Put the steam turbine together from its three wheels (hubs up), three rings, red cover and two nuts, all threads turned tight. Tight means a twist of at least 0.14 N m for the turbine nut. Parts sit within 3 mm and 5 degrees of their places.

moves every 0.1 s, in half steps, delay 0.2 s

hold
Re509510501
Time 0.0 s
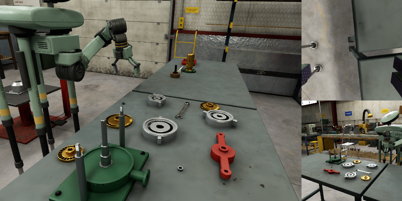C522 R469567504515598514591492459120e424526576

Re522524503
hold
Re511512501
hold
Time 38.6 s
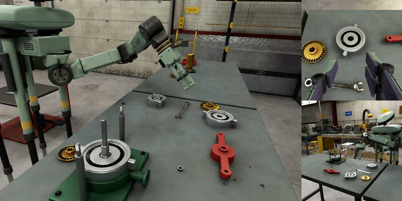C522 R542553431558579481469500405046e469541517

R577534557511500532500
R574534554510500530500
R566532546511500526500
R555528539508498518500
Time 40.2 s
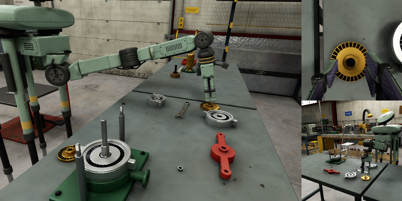C522 R570576453525597492469500405046e475544491

R500522500
R500514500
hold
hold
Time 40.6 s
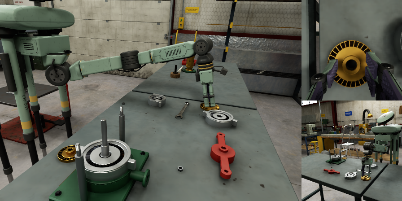C522 R570581453525597492469500405046e476547493

R500498500500500500460
R500498500500500500460
R500500500500500500460
R500500500500500500460
R500500500500500500465
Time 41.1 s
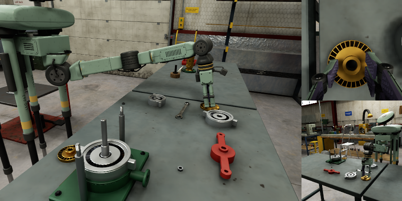C522 R570581453525597492469500405039e476547493

hold
hold
hold
R499496498
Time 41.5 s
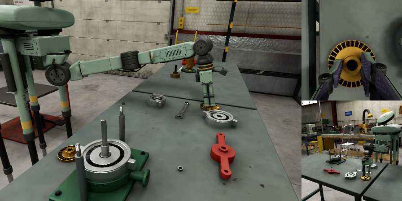C522 R570581453525597492469500405031e476547493

R494476494
R487450485
R467438464
R449440441
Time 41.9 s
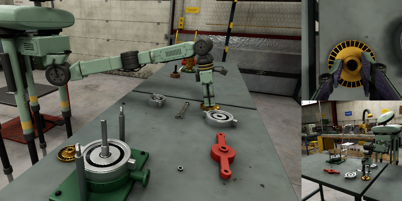C522 R570578452524597492469500405031e475544492

R438448428500502500500
R437454428500504500500
R437458428500504500500e496490493
R433460423500504500500
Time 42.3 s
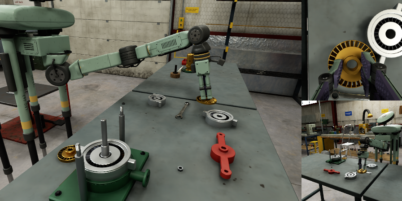C522 R559566440525597492468500405031e474539493

R432462421500504500500
R435464422500504500500
R433464423499504503500
R433466423499504503500
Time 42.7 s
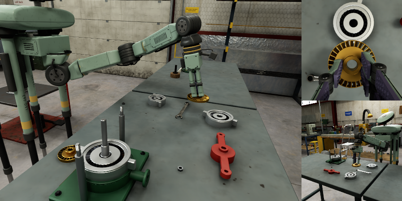C522 R545559424525596492465501406031e473536489

R435466424500504500500
R433466423500504500500
R432468421500504500500
R433470423500504500500
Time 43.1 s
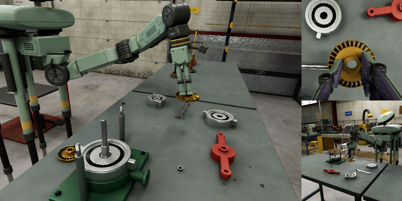C522 R531552407524597491463500407031e472531480

R433472423500506500500
R433470423
R433472423498504501500
R432472421498504501500
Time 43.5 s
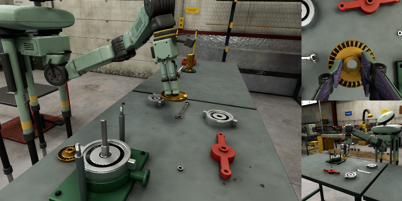C522 R516546391524597490460501409031e468527468

R432474421500504500500
R432474421499504498500
R433476423499504498500
R430478422498504501500
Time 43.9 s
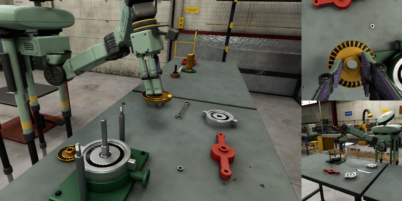C522 R502540374523597489457500410031e462523454

R432480421498504501500
R432482419
R433488423499502498500
R436498426
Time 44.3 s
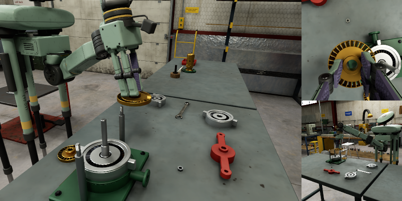C522 R487536357523597488455500411031e451520439

R454514448499502498500
R474528471
R492522490
hold
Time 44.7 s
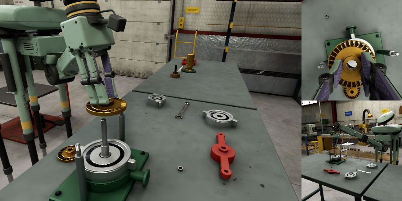C522 R476537344524596488454501411031e443521429

hold
hold
R503500497501500502500
R504502494
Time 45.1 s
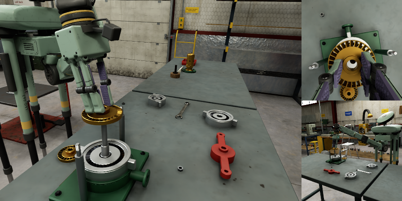C522 R475540343524596488454500411031e444522429

R501508496
R500518500
R500538500e532526513
R500554500
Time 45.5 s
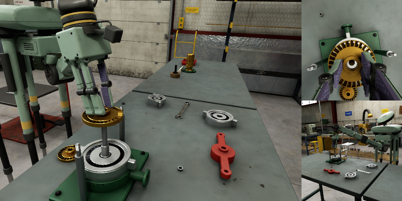C522 R476541342523597488454500411031e444523428

R500556500
R501544502
R498532501
R500520500
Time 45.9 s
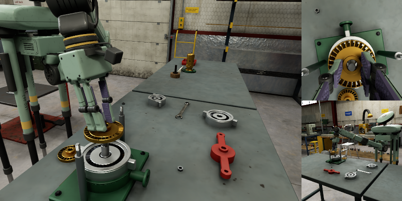C522 R476552342523597488454500411031e452530432

R498508501
hold
hold
hold
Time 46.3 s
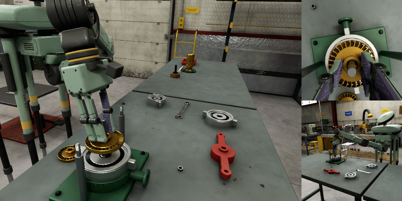C522 R476556342523597488454500411031e453531433

R502500499
R502502499
R501508502
R499512503
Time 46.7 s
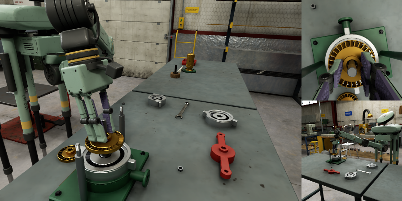C522 R476557342523597488454500411031e453531433

R500512500
R500508500
hold
hold
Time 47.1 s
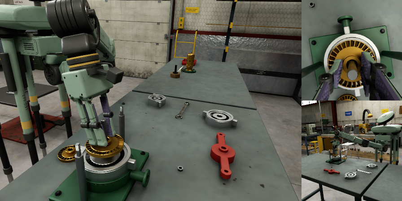C522 R476559342523597488454500411031e454533433

hold
R500508500
R500516500
R500520500
R500516500
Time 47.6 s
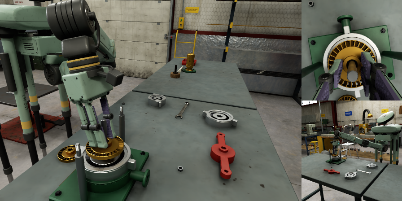C522 R476561342523597488454500411031e455534434

R500512500
R501506502
R501502502
hold
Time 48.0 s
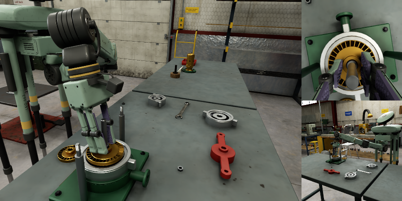C522 R476564342523597488454500411031e456535435

hold
R500502500500500500512
hold
hold
hold
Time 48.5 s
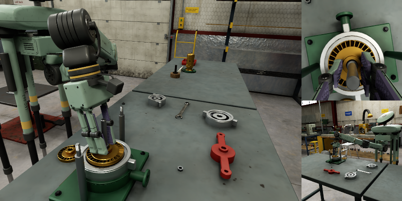C522 R476564342523597488454500411036e457535435

hold
hold
R500486500
R500462500
R498434501
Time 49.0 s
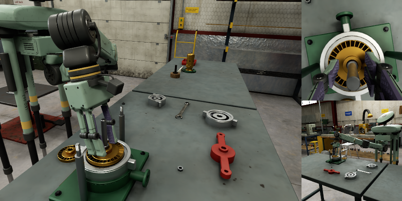C522 R476564342523597488454500411043e456535435

R498416501
R504408505
R514410517499500498500
R531438538498500494500
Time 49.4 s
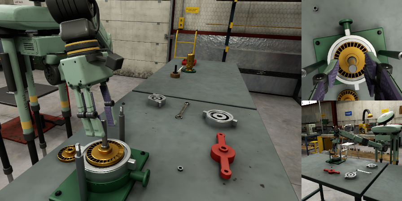C522 R476547343522597488454500411043e449526431

R554470562494502487500
R568500581490502482500
R568512585489504478500
R567516583488504477500e568522625
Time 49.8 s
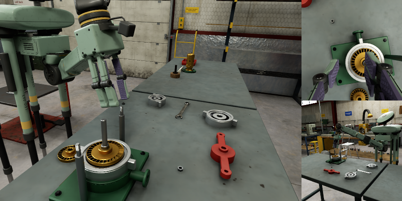C522 R486539355530594484453500412043e456523444

R566520579486504477500
R569524583487504479500
R567524583489504478500
R565522582488504477500
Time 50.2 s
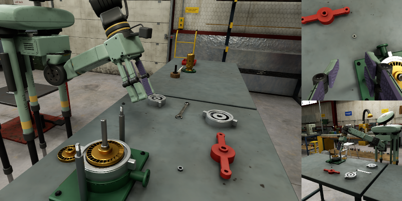C522 R501543372545585473450500413043e469528471

R565526578486504477500
R568528579487504479500
R566528579487504479500e504558608
R567528581486504477500
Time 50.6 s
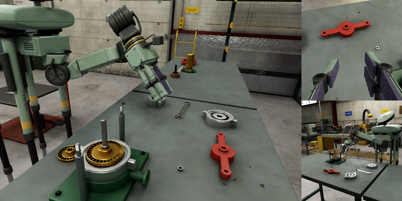C522 R515549389558573464447500415043e473536496

R566528579487504479500
R566530579491504484500
R566532579495504491500
R565534578497504497500
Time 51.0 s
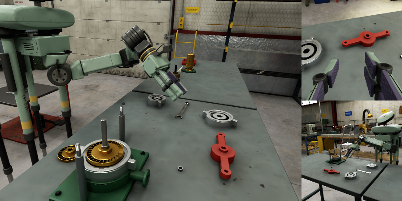C522 R529555407566560456445500417043e471549517

R565536578500504500500
R565538578500504500500
R560538569
R553540559
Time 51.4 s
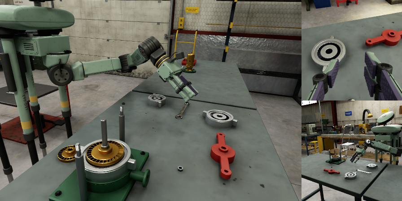C522 R543562423566559453442500419043e467558528

R540538538
R522526516
R510510505500500500500
hold
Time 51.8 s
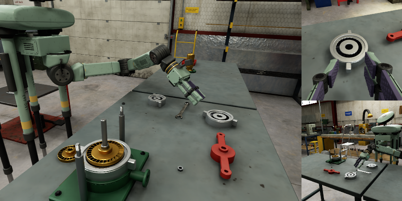C522 R552569432566559453442500419043e465564532

hold
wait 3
R499502498
hold
hold
